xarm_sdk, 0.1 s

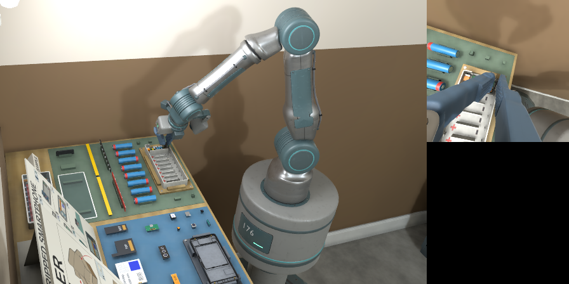R 285 -345 48, -19 -50 -85, -93 36 -1, 8. Base. Camera 1198 658 958, -63 -55 -55, -71 69 13
arm.set_servo_cartesian([285.3, -344.5, 47.5, -179.4, -31.9, -111.6])
arm.set_gripper_position(76)
base.move(0.0, 0.0, 0.0)

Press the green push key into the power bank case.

arm.set_servo_cartesian([284.2, -344.8, 42.6, -179.6, -31.8, -111.6])
arm.set_gripper_position(85)
base.move(0.2, 0.0, 0.0)
